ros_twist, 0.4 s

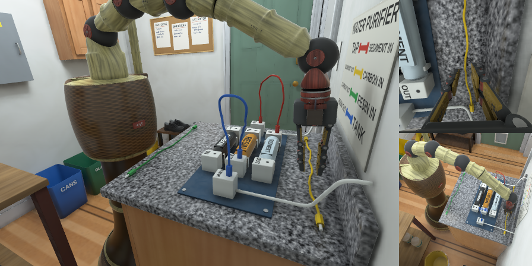R 860 100 60, 7 2 -100, 96 25 7, 28. Base. Camera 955 -460 357, -62 70 -36, 76 64 -6

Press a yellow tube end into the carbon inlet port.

twist: {linear: {x: 0.011, y: 0.004, z: -0.072}, angular: {x: -0.03, y: 0.14, z: 0.00}}
gripper: {position: 0.016}
cmd_vel: {linear: {x: 0.000, y: 0.000}, angular: {z: 0.000}}
